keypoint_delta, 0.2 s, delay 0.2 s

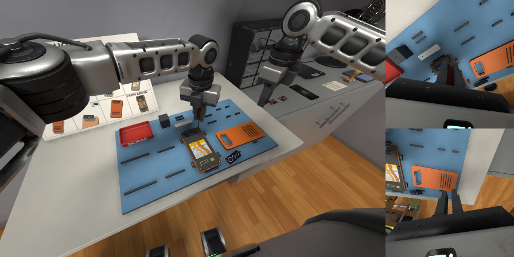R 223 266 360, 0 100 0, 71 0 71, 11. L 22 327 355, 1 100 1, 94 0 -34, 12. Base. Head -15 47. Camera 406, 0 74 68, 100 0 0

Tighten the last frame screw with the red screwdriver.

R500500500 L501496499487500506509500493 B500500500 E499500
